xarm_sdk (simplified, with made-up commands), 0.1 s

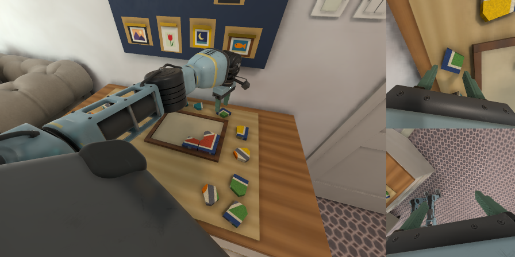R 376 -446 333, 0 0 -100, 0 -100 0, 110. L 707 343 49, 1 0 -100, -100 -2 -1, 59. Base. Head 43 46. Camera 196 55 477, 51 48 -71, 68 -73 0
right.set_servo_cartesian([376.0, -446.0, 333.1, 180.0, -0.1, 0.0])
right.set_gripper_position(850)
left.set_servo_cartesian([707.5, 343.2, 49.5, -179.6, -0.1, -89.1])
left.set_gripper_position(456)
base.move(0.0, 0.0, 0.0)
head.move(42.9, 45.6)

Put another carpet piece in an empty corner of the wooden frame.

right.set_servo_cartesian([376.2, -446.0, 333.0, 180.0, -0.1, 0.0])
left.set_servo_cartesian([707.5, 343.2, 31.5, -179.6, -0.1, -88.7])
left.set_gripper_position(433)
base.move(-0.1, 0.2, 0.0)
